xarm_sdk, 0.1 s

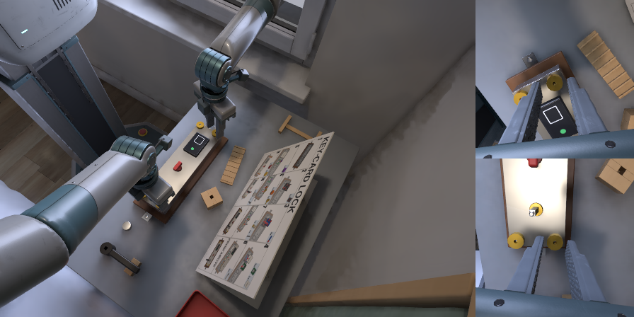R 421 -137 91, -1 0 -100, 99 -13 0, 32. L 421 140 91, -1 0 -100, 94 -34 0, 38. Base. Camera 704 -260 852, -20 41 -89, 85 52 5
right.set_servo_cartesian([420.9, -136.7, 91.5, -179.7, 0.3, 82.4])
right.set_gripper_position(213)
left.set_servo_cartesian([421.0, 140.1, 91.4, -179.7, 0.1, 70.3])
left.set_gripper_position(249)
base.move(0.0, 0.0, 0.0)

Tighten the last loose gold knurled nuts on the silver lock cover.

right.set_servo_cartesian([420.8, -136.7, 91.5, -179.7, 0.3, 82.3])
left.set_servo_cartesian([421.0, 140.2, 91.5, -179.7, 0.2, 70.3])
left.set_gripper_position(209)
base.move(0.1, 0.0, 0.0)
